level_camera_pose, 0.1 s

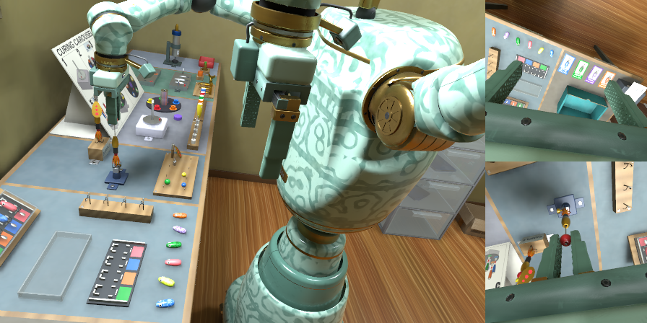R -248 393 746, 0 100 0, 2 0 -100, 14. L 52 196 367, 0 100 0, 18 0 -98, 110. Base. Camera 578, 9 53 84, 99 -16 0
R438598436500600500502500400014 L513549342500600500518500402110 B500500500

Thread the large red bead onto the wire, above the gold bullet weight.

R438604437500600500502500400000
